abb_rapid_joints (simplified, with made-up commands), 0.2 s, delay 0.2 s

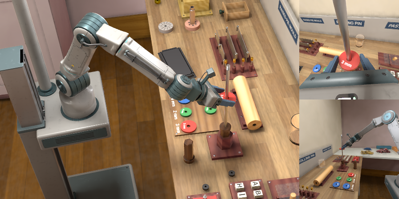R joints 57 25 18 98 62 41 81, 604 -310 282, 80 18 -58, 22 -98 0, 65. Torso joints 573. Base. Camera 189 -1505 1520, 8 71 -70, 98 -19 -8
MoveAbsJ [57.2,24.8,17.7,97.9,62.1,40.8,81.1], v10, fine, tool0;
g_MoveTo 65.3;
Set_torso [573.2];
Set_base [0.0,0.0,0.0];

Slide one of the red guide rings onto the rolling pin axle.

MoveAbsJ [61.1,32.1,23.0,102.9,70.2,33.9,66.2], v300, fine, tool0;
g_MoveTo 55.0;
